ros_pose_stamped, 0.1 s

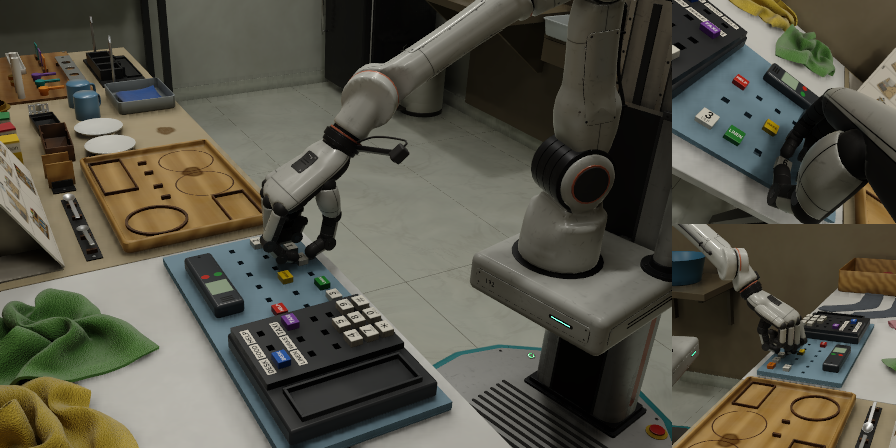R 550 -167 21, 1 0 -100, 98 -21 1, 2, tips 24 49 155, 26 82 157, 9 62 105, -14 57 93, -30 56 84. Camera 1193 679 655, -57 -67 -47, -77 64 2
pose: {position: {x: 0.5505, y: -0.1674, z: 0.0213}, orientation: {x: 0.779, y: 0.627, z: 0.003, w: 0.002}}
gripper: {position: 0.0017}
thumb: {thumb_x: 0.0242, thumb_y: 0.0490, thumb_z: 0.1553}
index: {index_x: 0.0257, index_y: 0.0822, index_z: 0.1572}
middle: {middle_x: 0.0091, middle_y: 0.0618, middle_z: 0.1048}
ring: {ring_x: -0.0140, ring_y: 0.0574, ring_z: 0.0934}
little: {little_x: -0.0302, little_y: 0.0555, little_z: 0.0841}

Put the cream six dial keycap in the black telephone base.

pose: {position: {x: 0.5505, y: -0.1675, z: 0.0210}, orientation: {x: 0.779, y: 0.627, z: 0.003, w: 0.002}}
gripper: {position: 0.0001}
thumb: {thumb_x: 0.0251, thumb_y: 0.0553, thumb_z: 0.1520}
index: {index_x: 0.0264, index_y: 0.0773, index_z: 0.1539}
middle: {middle_x: 0.0091, middle_y: 0.0607, middle_z: 0.1001}
ring: {ring_x: -0.0140, ring_y: 0.0574, ring_z: 0.0898}
little: {little_x: -0.0292, little_y: 0.0555, little_z: 0.0804}
